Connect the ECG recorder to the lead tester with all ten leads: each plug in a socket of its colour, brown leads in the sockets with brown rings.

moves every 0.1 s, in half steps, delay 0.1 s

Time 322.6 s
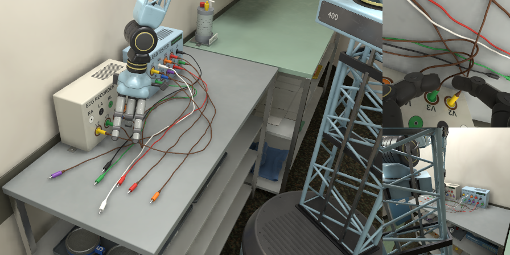C535 R465677506486598490513491401016t500479658i530625657m500518660r470618663e523507535

R541504408502444500500r500503497
R544504402502444498500r500504497
R547504397502444498500
R551504391502444500500
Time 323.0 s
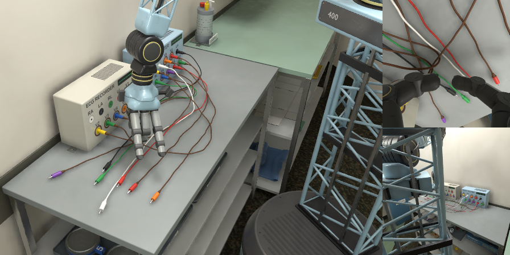C535 R472678489491599487546493412016t500479658i530625657m500518660r470617663e522508530

R552502389502444500500r500505496
R552502387502444500500r500505496
R547504395502448500500r500504496
R542504404502450500500
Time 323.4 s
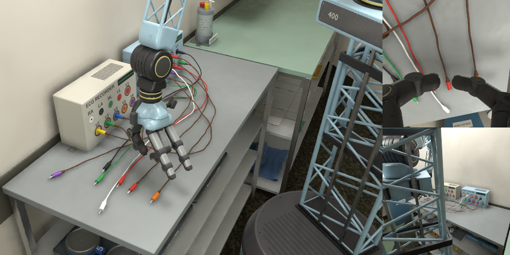C535 R484679464497599487580494440016t500479658i530625657m500519660r470623659e521509516

R532504421502458500500r500503497
R524506438500466500500r500503497
R515508462500476500500
R509508475498484500500
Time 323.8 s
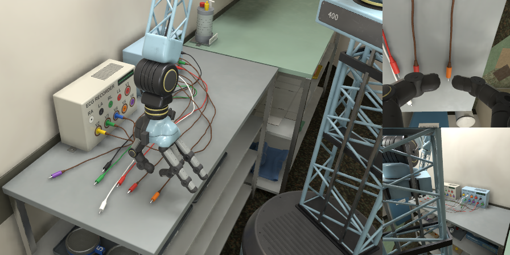C535 R489680451500599487592495462016t500479658i530625657m500519660r470621660e520513509

R504506487
Rr500503497
R500500500500500500500
hold
R500502500r500503497
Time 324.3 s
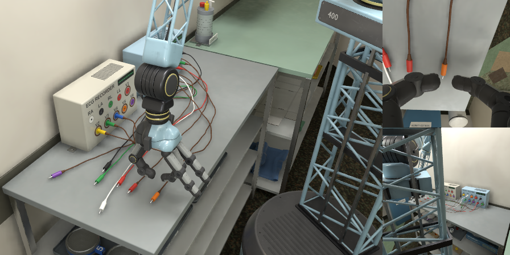C535 R490681449500599487594495466016t500479658i530625657m500519660r470620661e520514509

R500518500
R500538498r500503497
R499552496500498500500r500503497
R497554494500498500500r500506494
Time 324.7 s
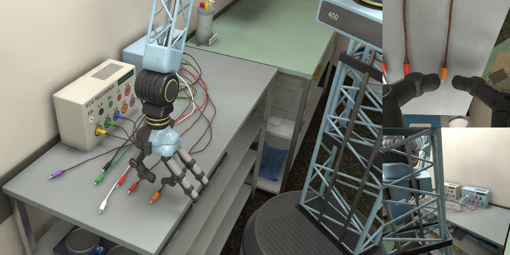C535 R490686449501599487594495466016t500479658i530625657m500519660r470618663e519517508

R499548496
R500538498
R502526498
R502516500
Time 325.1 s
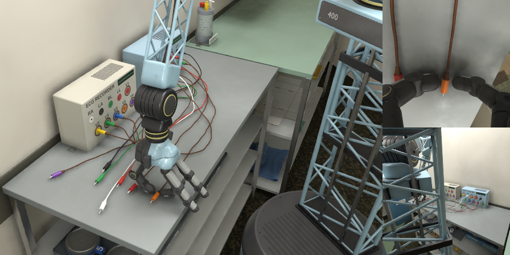C535 R489695448501599487594495466016t500479657i530625657m500519660r470619662e517526505

R502510500t500500501
hold
hold
Rt500502502m500497501
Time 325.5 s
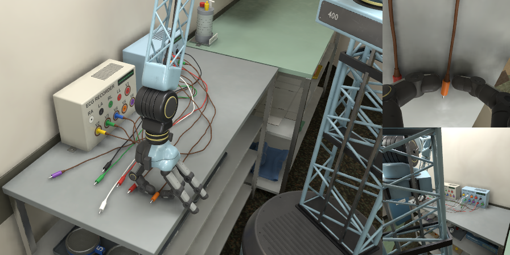C535 R489695448500599487594496466015t500480656i530625657m500518660r470619662e517526504

Rt500503502m500496501
Rm500496501
Rt500503501m500495500
Rm500495500
Rt500501499i500499501m500495497r500505495
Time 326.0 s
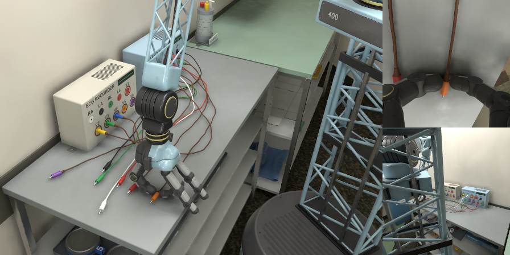C535 R489695448500599487594495467007t500483657i530625657m500514660r470619662e517526504

Rt500510495i500495504m500482489r500502498
Rt500517489i500493506m500471478r500499501
Rt500520488i500493506m500469476r500496503
Rt500521487i500492506m500469477r500495504
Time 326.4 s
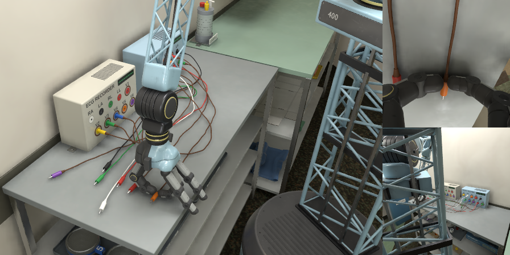C535 R489696448500599487594495467004t500484655i530621660m500511658r470617664e517526504

Rt500521488i500492506r500494504
Ri500492506r500494504
Ri500492505r500495503
Ri500492505r500494504
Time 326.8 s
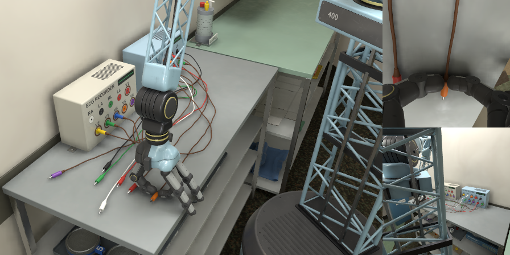C535 R489696448500599487594495467003t500485656i530611668m500511658r470609669e517526504

R502504502i500493504r500494504
R502500500i500493504r500495503
R502494500
R502486500t500520487i500495502m500468476r500499500
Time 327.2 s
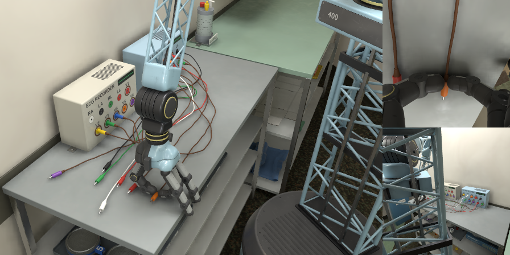C535 R489696448501599487594495467003t500485656i530602673m500511659r470603673e517526505

R500478502t500517489i500495502m500471480r500498501
R500476502t500514491i500493503m500475484r500494503
R500482500t500511493i500491504m500480488r500492504
R500490500t500508495m500485492r500495503
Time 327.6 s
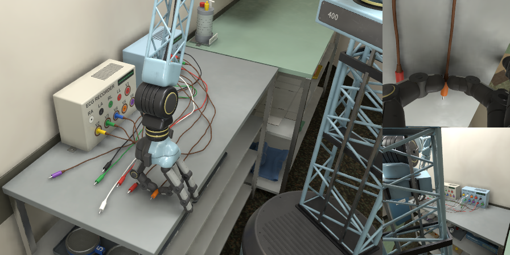C535 R489692448501599487594495466003t500485656i530596676m500511659r470601674e518523506

Ri500497501r500498501
Ri500501499r500500499
Rt500509494i500503498r500502498
Ri500515493r500517490
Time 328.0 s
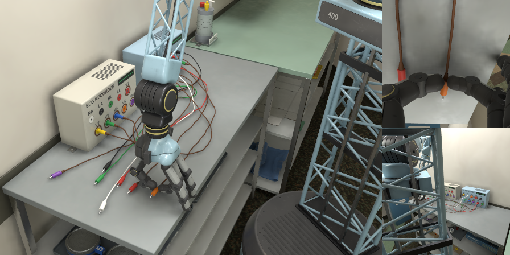C535 R489691448501599487594495466003t500485657i530590678m500511659r470595677e518523506

Ri500522488r500522487
Ri500522487r500521486
Ri500521485r500517486
Ri500515489
